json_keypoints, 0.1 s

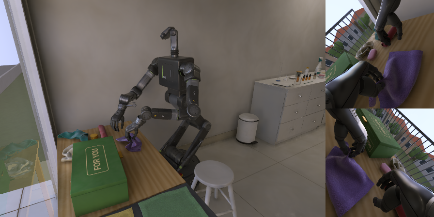R 534 22 779, 0 0 -100, 89 46 0, 31, tips 14 23 124, 22 70 126, 4 69 125, -13 70 122, -28 71 109. L 516 195 767, 0 0 -100, -79 61 0, 1, tips 17 -42 123, 22 -59 125, 4 -57 125, -13 -52 122, -27 -54 109. Base. Camera 1001 1274 1419, -53 -77 -35, -82 57 -1
{"right": {"points": [533.3, 22.1, 899.3, 510.6, 10.7, 779.2, 556.4, 34.2, 779.3], "thumb": [14.2, 23.3, 123.9], "index": [21.8, 70.1, 125.9], "middle": [4.1, 69.5, 125.0], "ring": [-12.7, 69.7, 121.7], "little": [-27.5, 71.3, 109.0]}, "left": {"points": [515.6, 195.7, 887.3, 507.1, 201.9, 767.3, 524.1, 188.8, 767.3], "thumb": [17.1, -41.6, 122.7], "index": [21.7, -58.9, 125.5], "middle": [4.4, -57.2, 125.0], "ring": [-13.0, -52.2, 122.0], "little": [-27.1, -53.7, 109.2]}, "base": [0.0, 0.0, 0.000]}

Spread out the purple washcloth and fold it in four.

{"right": {"points": [533.1, 22.3, 899.5, 510.4, 10.8, 779.4, 556.4, 34.5, 779.5], "thumb": [15.3, 22.4, 123.9], "index": [20.7, 70.9, 124.7], "middle": [4.1, 70.5, 125.0], "ring": [-12.7, 71.9, 121.7], "little": [-27.5, 73.4, 109.0]}, "left": {"points": [516.1, 195.6, 887.8, 508.1, 201.3, 767.8, 524.0, 189.1, 767.8], "thumb": [18.3, -66.2, 110.4], "index": [19.8, -41.7, 118.2], "middle": [4.7, -48.6, 121.1], "ring": [-13.0, -52.1, 122.0], "little": [-27.0, -53.7, 109.2]}}
